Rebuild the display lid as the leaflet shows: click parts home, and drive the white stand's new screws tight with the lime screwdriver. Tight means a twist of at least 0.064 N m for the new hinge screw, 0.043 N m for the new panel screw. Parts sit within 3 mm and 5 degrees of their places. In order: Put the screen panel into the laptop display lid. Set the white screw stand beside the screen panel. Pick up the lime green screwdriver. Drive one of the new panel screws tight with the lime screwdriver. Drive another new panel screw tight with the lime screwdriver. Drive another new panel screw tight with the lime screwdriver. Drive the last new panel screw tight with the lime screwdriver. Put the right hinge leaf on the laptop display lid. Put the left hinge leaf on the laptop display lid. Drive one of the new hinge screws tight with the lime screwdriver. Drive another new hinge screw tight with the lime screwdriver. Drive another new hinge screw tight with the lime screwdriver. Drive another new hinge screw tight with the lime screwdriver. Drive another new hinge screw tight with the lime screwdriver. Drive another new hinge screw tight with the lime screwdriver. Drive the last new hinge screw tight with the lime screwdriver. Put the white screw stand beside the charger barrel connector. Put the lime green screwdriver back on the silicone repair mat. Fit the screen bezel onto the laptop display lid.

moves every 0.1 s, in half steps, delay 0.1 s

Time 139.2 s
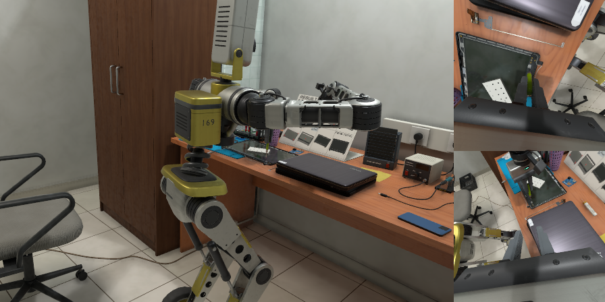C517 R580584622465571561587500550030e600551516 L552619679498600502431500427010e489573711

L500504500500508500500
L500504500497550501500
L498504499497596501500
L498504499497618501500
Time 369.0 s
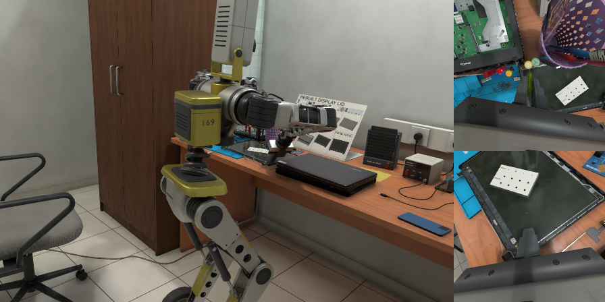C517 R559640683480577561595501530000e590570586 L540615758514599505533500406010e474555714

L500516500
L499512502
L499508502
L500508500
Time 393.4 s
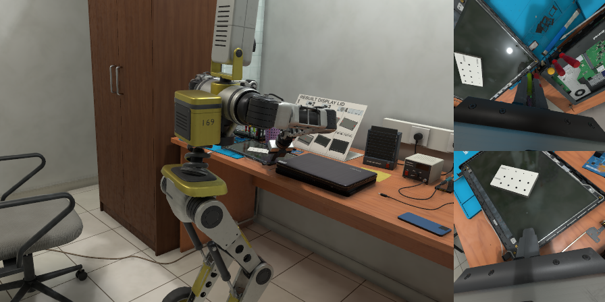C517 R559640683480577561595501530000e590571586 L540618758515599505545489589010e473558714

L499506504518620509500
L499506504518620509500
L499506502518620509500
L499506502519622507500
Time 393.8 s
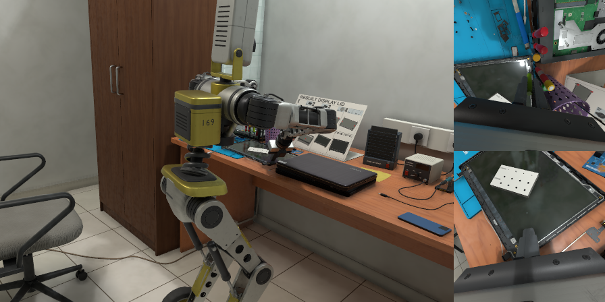C517 R559640683480577561595501530000e590571586 L540618758515599505597485520010e473559714

Re500500500 L499506502519622507500e502496501
L499506502517620506500
L499506502517612506500
L499506502511572506500
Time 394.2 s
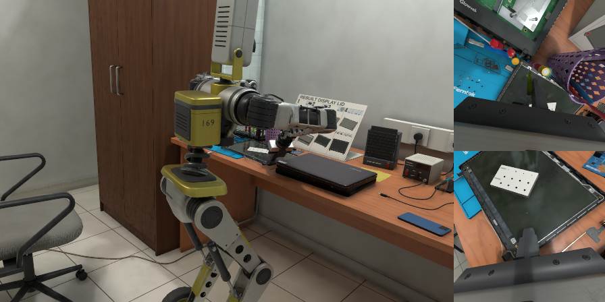C517 R559640683480577561595501530000e590571586 L540618758515599504577491437010e473558714

hold
hold
hold
L499500502
L499496502500492500500
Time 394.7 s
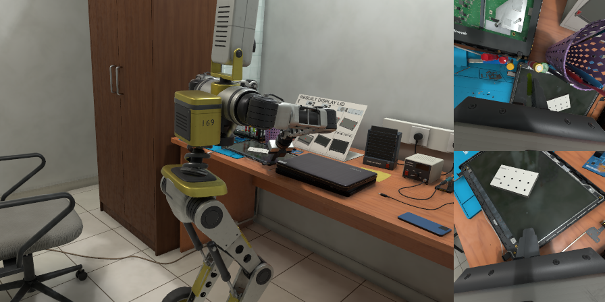C517 R559640683480577561595501530000e590571586 L540618758514599504570493428010e474558714

L502492501494452498500
L502490501487408495500
L500492500483386494500
L500494500483380494500
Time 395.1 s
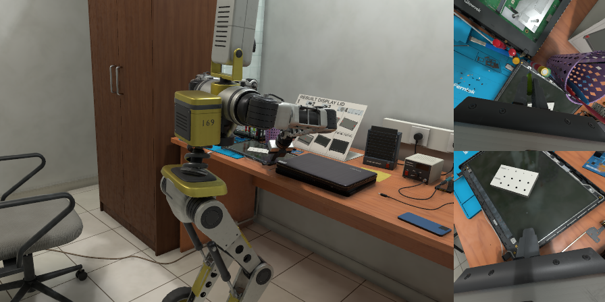C517 R559640683480577561595501530000e590571586 L540616758514599505597487478010e474558714

L500494500483380494500
Re499500502 L500494500483382494500e500490500
L498496499482382496500
L501498498483380494500
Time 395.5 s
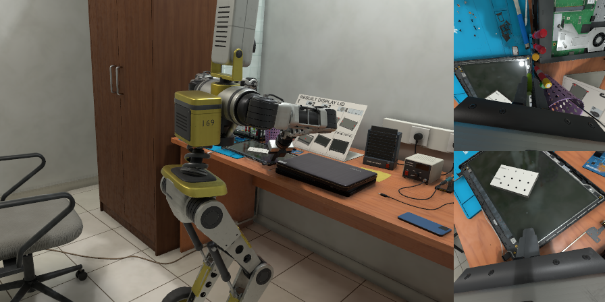C517 R559640683480577561595501530000e590571586 L540615758514599505577486563010e473557714

L503500499483380494500
L500500500483380494500
L500500500483380494500
L500502500483382494500
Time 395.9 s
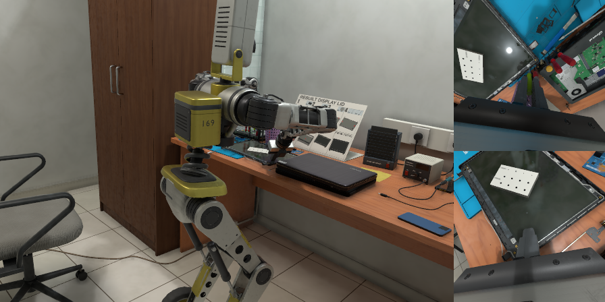C517 R559640683480577561595501530000e590571586 L540614758514599505498495600010e473557714

L500502500483382494500
L500502500483380494500e500496500
L500500500483380494500
L502500501483380494500
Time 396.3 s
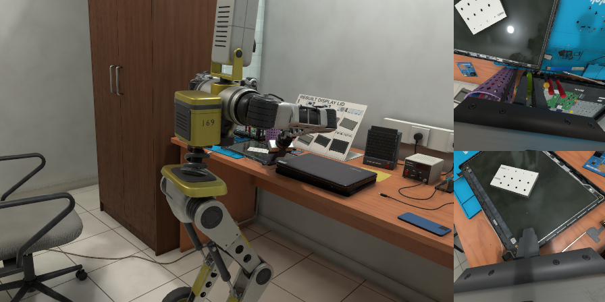C517 R559640683480577561595501530000e590571586 L540614758514599505421508561010e473557714

L502502501483382494500
L502500501481382493500
Re500500500 L500500500481380493500e502492501
L500500500482380496500
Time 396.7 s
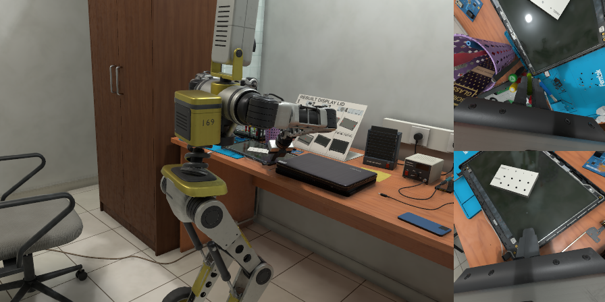C517 R559640683480577561595501530000e590570586 L540615758515599505404515476010e473556714

L502498501482382496500
L502500501483382494500
L499502502483380494500
L499502502482380496500
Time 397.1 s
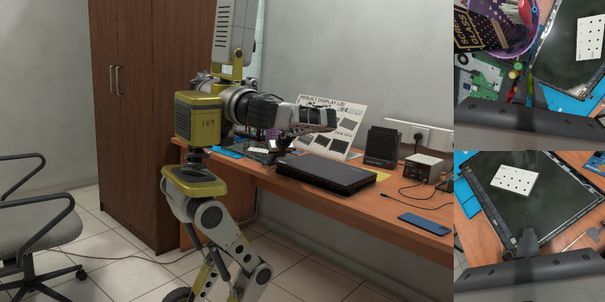C517 R559640683480577561595501530000e590570586 L540615758515599505459511409010e474556714

L500500500482380496500
L500500500483388494500
L499500502491430497500
L499500502496474499500
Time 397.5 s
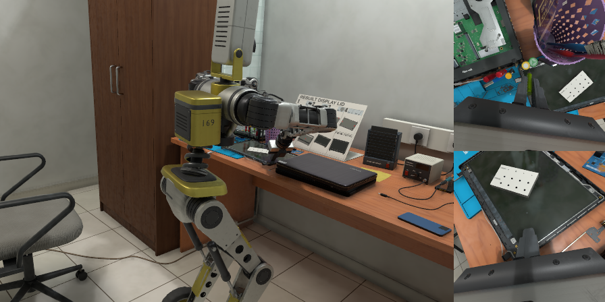C517 R559640683480577561595501530000e590570586 L540615758514599505532500405010e474556714

hold
hold
hold
L502508501
L502514501
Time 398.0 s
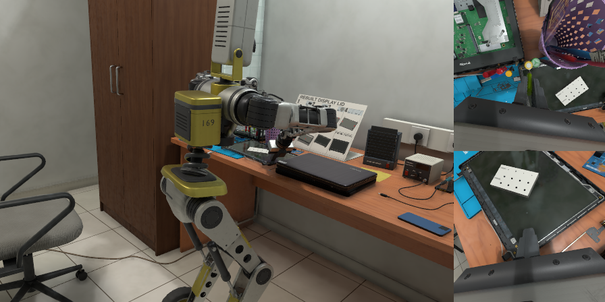C517 R559640683480577561595501530000e590570586 L540615758514599505534500406010e474557714

L500516500
L500512500
L500510500
L500506500
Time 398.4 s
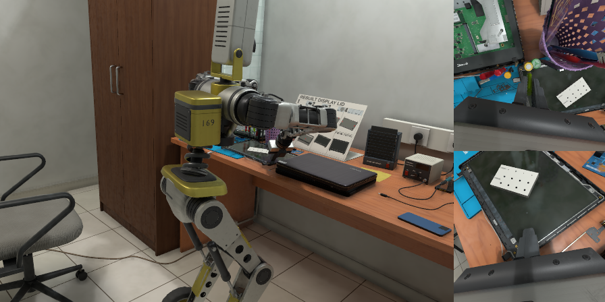C517 R559640683480577561595501530000e590570586 L540617758514599505533500406010e474557714

L500504500
L500502500502508501500
L500502500508550503500
L500502500513594505500e501496503
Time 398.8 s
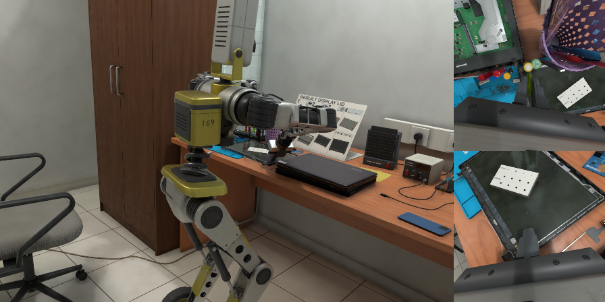C517 R559640683480577561595501530000e590570586 L540618758514599505527501404010e474558714

L500502500517614506500
L500502500517618506500
L500502500517620506500
L500502500517620506500
